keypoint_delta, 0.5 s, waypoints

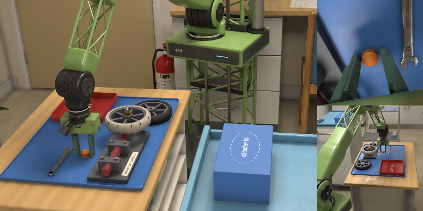R -284 853 1423, 0 100 0, -98 0 22, 37. Base. Camera 1600, -3 44 90, 100 6 0

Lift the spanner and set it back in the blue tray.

R488470489496501501504501499
